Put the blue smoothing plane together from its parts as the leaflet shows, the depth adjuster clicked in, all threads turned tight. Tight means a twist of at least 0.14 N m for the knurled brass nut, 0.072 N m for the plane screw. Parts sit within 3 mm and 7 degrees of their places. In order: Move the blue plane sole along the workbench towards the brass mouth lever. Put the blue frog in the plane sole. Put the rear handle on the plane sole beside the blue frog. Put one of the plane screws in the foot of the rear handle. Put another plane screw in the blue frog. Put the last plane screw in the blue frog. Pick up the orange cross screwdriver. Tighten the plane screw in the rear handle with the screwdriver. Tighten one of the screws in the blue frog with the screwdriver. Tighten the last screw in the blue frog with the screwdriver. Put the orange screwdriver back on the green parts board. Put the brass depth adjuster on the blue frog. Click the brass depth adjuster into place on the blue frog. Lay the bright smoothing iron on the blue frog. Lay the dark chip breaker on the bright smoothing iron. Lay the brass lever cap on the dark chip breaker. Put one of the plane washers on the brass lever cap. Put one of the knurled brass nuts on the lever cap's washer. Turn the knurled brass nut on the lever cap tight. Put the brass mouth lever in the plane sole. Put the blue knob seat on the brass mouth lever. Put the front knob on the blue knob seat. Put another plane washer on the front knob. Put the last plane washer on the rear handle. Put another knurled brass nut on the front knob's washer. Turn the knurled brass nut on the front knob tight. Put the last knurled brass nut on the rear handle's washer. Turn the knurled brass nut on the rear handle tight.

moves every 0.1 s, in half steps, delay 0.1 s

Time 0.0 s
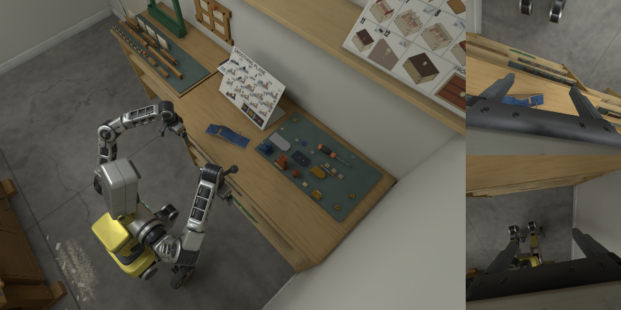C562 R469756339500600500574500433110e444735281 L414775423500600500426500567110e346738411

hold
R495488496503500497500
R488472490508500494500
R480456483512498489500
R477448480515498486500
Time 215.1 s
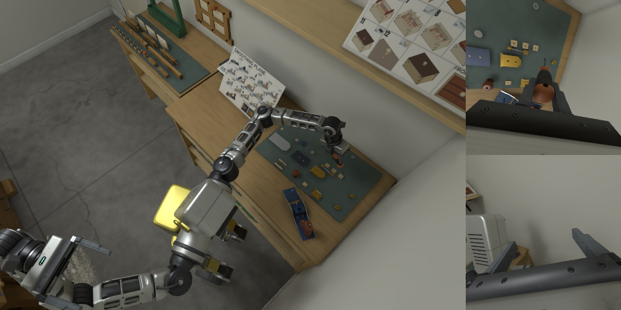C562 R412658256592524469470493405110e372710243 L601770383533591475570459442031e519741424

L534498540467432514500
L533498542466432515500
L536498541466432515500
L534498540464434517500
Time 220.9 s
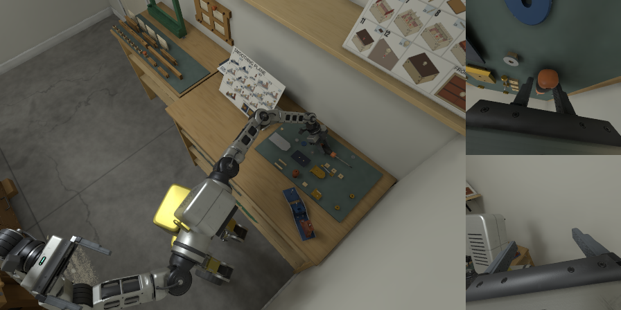C562 R412658256592524469470493405110e372710243 L605820422549576457566500575040e513750428

L504470450521506521500
L506482426533510529500
L508486412541512535500
L509484407545512539500
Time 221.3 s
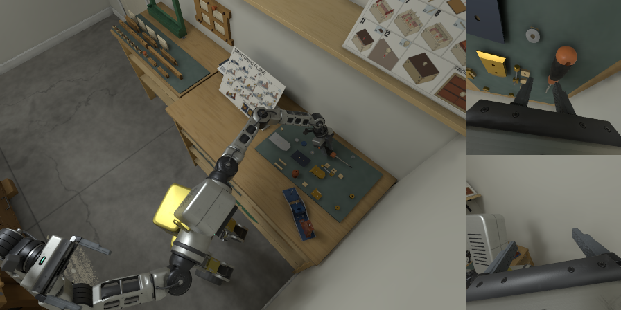C562 R412658256592524469470493405110e372710243 L605814409533590470571498571040e519749424

L508484409544512541500
L506486420538512538500
L503492439528510529500
L500502460518506519500
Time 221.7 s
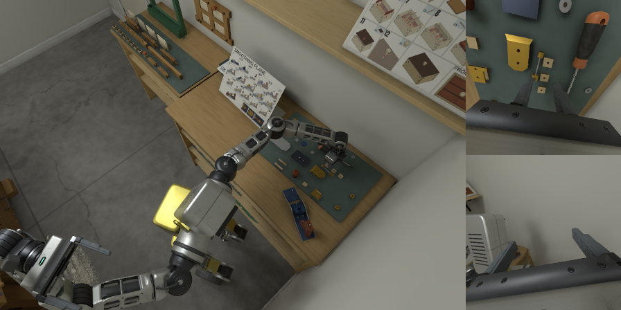C562 R412658256592524469470493405110e372710243 L607810390504600497577499563040e536749407

L500514482
L501518496
L500512500
L500504500
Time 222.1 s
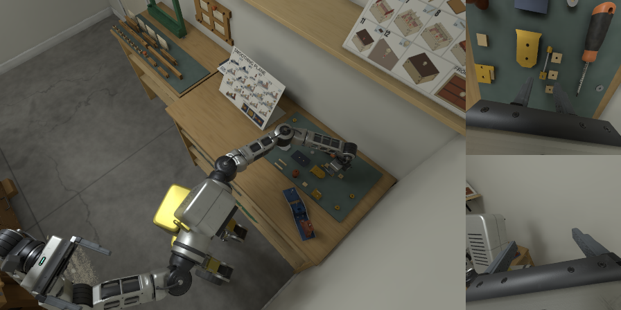C562 R412658256592524469470493405110e372710243 L607813387498600503578500562040e539750404

hold
hold
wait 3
L500508500502502501490
L500520500
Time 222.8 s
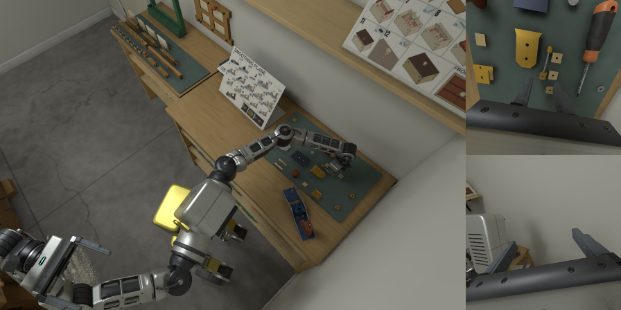C562 R412658256592524469470493405110e372710243 L607814387498600503579500562039e539750403

L500534500
L500542500
L498538499
L501526498500502500500
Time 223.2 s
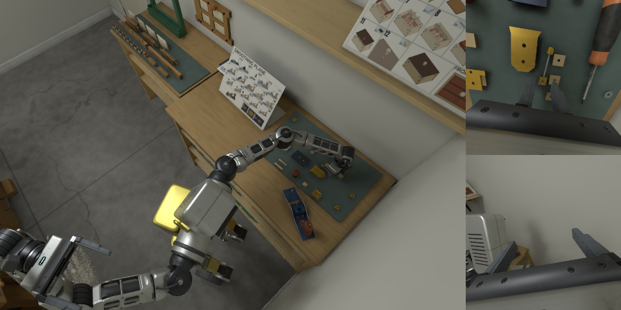C562 R412658256592524469470493405110e372710243 L607821387498600503579500561030e539753402

L500512500
hold
hold
hold
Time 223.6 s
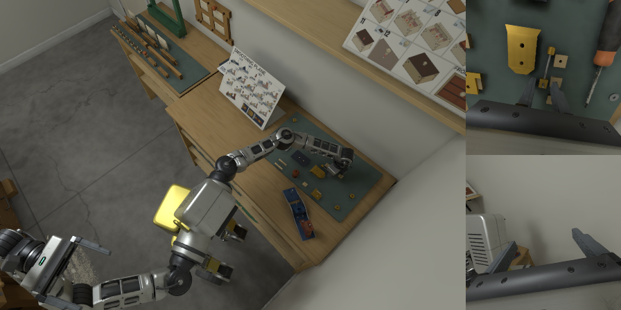C562 R412658256592524469470493405110e372710243 L607823387498600503579500561030e540754402

L500500500500500500470
hold
hold
hold
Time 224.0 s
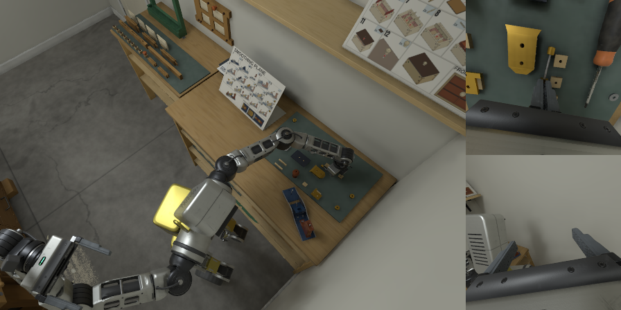C562 R412658256592524469470493405110e372710243 L607823387498600503579500561003e540754402

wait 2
L500484500
L500466500e496480507
L498446499498504499500e494472513
L494438495496512499500
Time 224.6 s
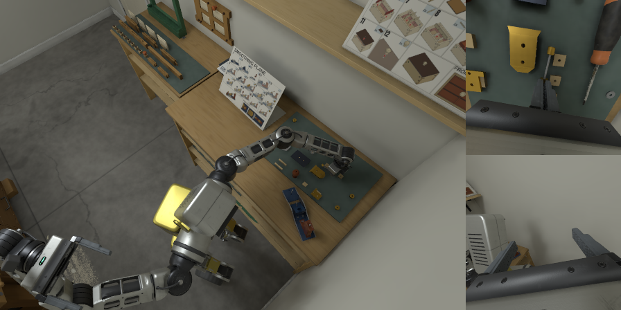C562 R412658256592524469470493405110e372710243 L607818387498600503580500561003e539750403

L486454485493530499500
L476480479489548498500
L468494475485562495500
L464498471484572491500
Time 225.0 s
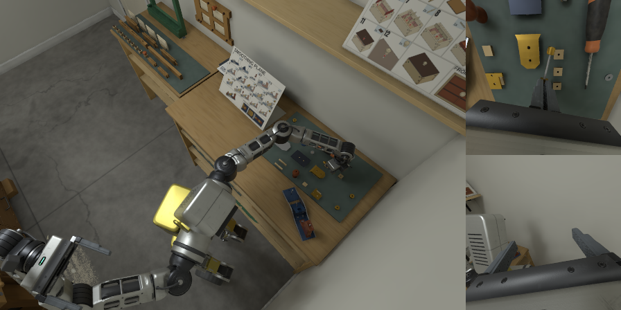C562 R412658256592524469470493405110e372710243 L603810383500600497593501537003e534748410

L462500467484576488500
L462500467485576487500
L464500469486574485500
L462500470486574483500
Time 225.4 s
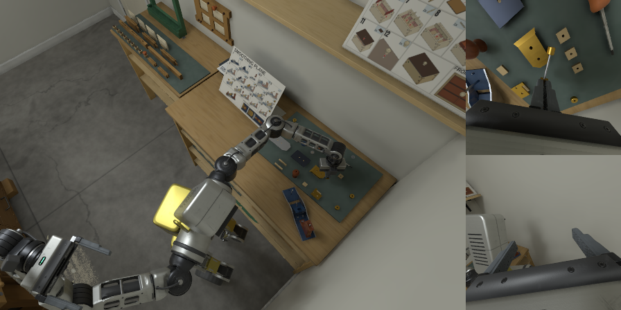C562 R412658256592524469470493405110e372710243 L595810376504599484598493481003e527749417

L462498470486574480500
L461498469486574477500
L462498467488574474500
L464498469490572472500
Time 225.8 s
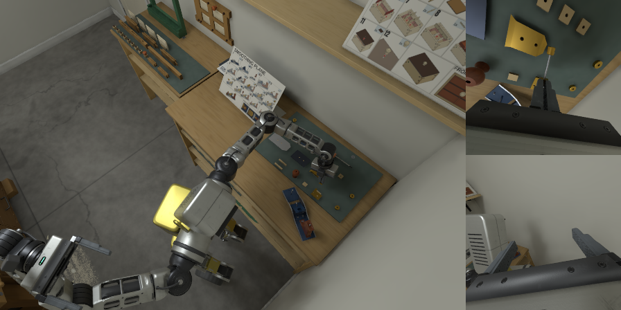C562 R412658256592524469470493405110e372710243 L587810370508596471571475434003e520749423

L462498470489570470500
L462498470489570467500
L461498469490570465500
L464498469492568464500
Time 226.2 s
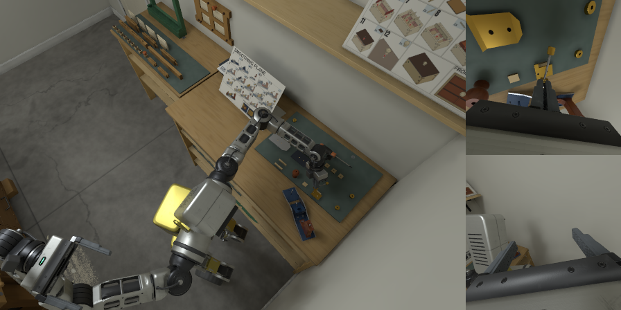C562 R412658256592524469470493405110e372710243 L578809363512591459520458412003e514748427

L464498469493568459500
L462498470494566458500
L461498469494564458500
L461498469494564455500
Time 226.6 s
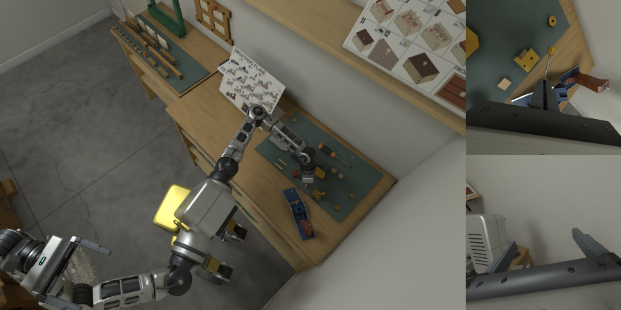C562 R412658256592524469470493405110e372710243 L570809356515584448462457418003e508747430

L462496470494562452500
L462496470495560451500
L462498470496558449500
L465498473497552452500
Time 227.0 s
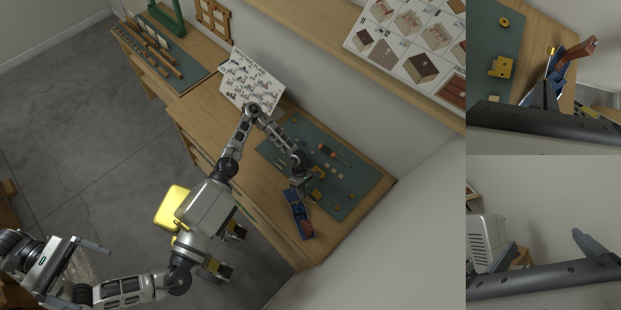C562 R412658256592524469470493405110e372710243 L562808349518576438418477448003e503745433

L476500476499540462500
L484504478500528473500
L493512481499514486500
L499514483498504496500
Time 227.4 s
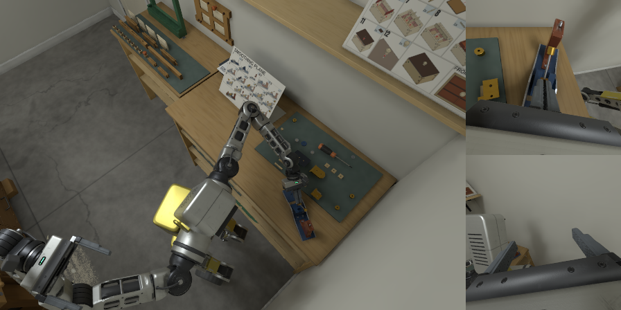C562 R412658256592524469470493405110e372710243 L557809344520571432404500472003e503745433

L502510491
hold
L500500500
hold
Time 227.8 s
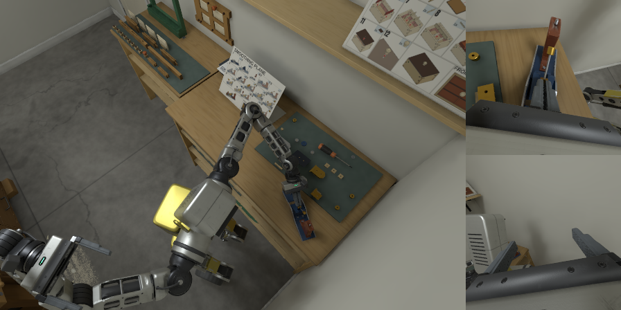C562 R412658256592524469470493405110e372710243 L557811342520570432404500473003e504746432

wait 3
L500502497
L502504494
L504506493
L504508490
